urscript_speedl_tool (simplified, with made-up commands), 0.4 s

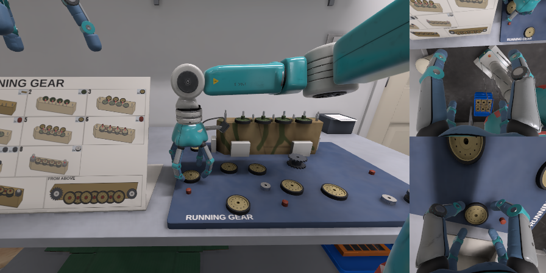R -35 233 374, 0 100 -1, -49 -1 -87, 63, tips 0 -38 123, 38 0 123, 0 38 123, -38 0 123. L -193 -35 190, 0 100 0, 73 0 68, 126, tips 0 73 123, 73 0 123, 0 -73 123, -73 0 123. Base. Head -43 21. Camera 1077, 0 36 93, 100 0 0

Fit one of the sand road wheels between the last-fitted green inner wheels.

right: speedl(in_tool([0.001, -0.001, 0.009, 0.00, 0.00, 0.00]), a=5)
right: rq_move(127)
right: set_thumb([0.000, 0.000, 0.000])
right: set_index([0.000, 0.000, 0.000])
right: set_middle([0.000, 0.000, 0.000])
right: set_ring([0.000, 0.000, 0.000])
left: speedl(in_tool([0.000, 0.000, 0.000, 0.00, 0.00, 0.00]), a=5)
left: rq_move(0)
left: set_thumb([0.000, 0.000, 0.000])
left: set_index([0.000, 0.000, 0.000])
left: set_middle([0.000, 0.000, 0.000])
left: set_ring([0.000, 0.000, 0.000])
set_base([0.000, 0.000, 0.000])
set_head([0.00, 0.00])
